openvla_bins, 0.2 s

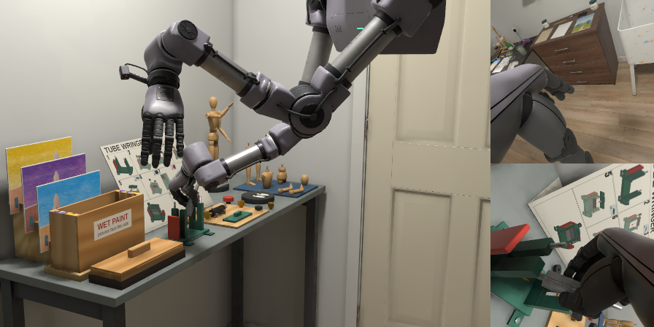R -167 119 1933, 31 71 64, -84 -12 54, 18, tips 15 30 124, 22 63 126, 5 63 125, -11 40 60, -27 37 55. L -187 -18 1245, -12 98 18, -16 -20 97, 96, tips 15 12 123, 26 -105 124, 5 -106 125, -16 -106 122, -40 -102 103. Base. Camera 601, 0 -98 -20

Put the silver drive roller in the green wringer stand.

130 115 128 95 122 138 9 128 128 128 128 128 128 128 128 128 128 128 127 128 128 127 128 128 128 128 128 128 255 128 128 128 128 128 128 128 128 128 128 128 128 128 128 128 128 128 128
